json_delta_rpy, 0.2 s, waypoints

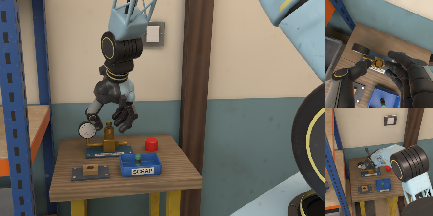R 793 -121 104, 45 -13 -88, -18 -98 5, 35, tips 0 -33 175, 30 32 178, 0 26 178, -30 31 178. Camera -7 376 398, 72 -65 -25, -66 -75 3

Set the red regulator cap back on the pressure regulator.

{"arm": {"position": {"x": 0.0, "y": -0.2, "z": 0.8}, "grip": 0.22, "thumb": {"thumb_x": 0.0, "thumb_y": 3.4, "thumb_z": 0.5}, "index": {"index_x": 0.0, "index_y": 0.1, "index_z": -0.1}, "middle": {"middle_x": 0.0, "middle_y": 0.4, "middle_z": 0.3}, "ring": {"ring_x": 0.0, "ring_y": -0.5, "ring_z": -0.1}}}
